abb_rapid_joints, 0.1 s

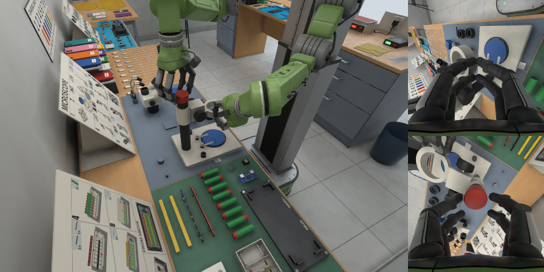R joints -35 47 6 54 129 137 136, 559 134 253, -1 0 -100, 89 46 -1, 47, tips 18 -32 147, 18 32 147, -18 31 146, -18 -31 146. L joints 27 -8 38 68 160 152 12, 436 201 170, -1 -71 -71, 1 71 -71, 0, tips 19 7 146, 18 -6 146, -18 -7 146, -18 6 146. Torso joints 835. Base. Camera 724 672 614, -31 -65 -70, -90 43 0
T_ROB_R: MoveAbsJ [-34.6,46.9,5.9,54.2,128.6,136.8,135.7], vmax, fine, tool0;
T_ROB_R: g_MoveTo 47.4;
T_ROB_R: Set_thumb [18.1,-31.6,146.8];
T_ROB_R: Set_index [18.4,31.8,146.8];
T_ROB_R: Set_middle [-18.4,31.1,146.4];
T_ROB_R: Set_ring [-18.4,-30.7,146.3];
T_ROB_L: MoveAbsJ [26.8,-8.3,38.2,67.9,159.8,152.3,11.6], vmax, fine, tool0;
T_ROB_L: g_MoveTo 0.0;
T_ROB_L: Set_thumb [18.8,6.6,146.1];
T_ROB_L: Set_index [18.4,-6.5,146.3];
T_ROB_L: Set_middle [-18.4,-6.9,145.7];
T_ROB_L: Set_ring [-18.4,6.2,145.8];
Set_torso [834.9];
Set_base [0.0,0.0,0.0];

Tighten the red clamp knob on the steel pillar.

T_ROB_R: MoveAbsJ [-34.8,48.6,6.8,49.8,131.1,133.2,109.8], vmax, fine, tool0;
T_ROB_R: g_MoveTo 47.6;
T_ROB_R: Set_thumb [18.0,-31.3,146.8];
T_ROB_R: Set_middle [-18.4,31.0,146.4];
T_ROB_R: Set_ring [-18.4,-30.6,146.3];
T_ROB_L: MoveAbsJ [26.8,-8.4,38.2,67.9,159.8,152.4,11.5], vmax, fine, tool0;
T_ROB_L: Set_thumb [18.8,3.6,145.0];
T_ROB_L: Set_index [18.4,-3.4,145.1];
T_ROB_L: Set_middle [-18.4,-3.6,144.2];
T_ROB_L: Set_ring [-18.4,3.1,144.4];
Set_base [0.0,-0.2,0.0];
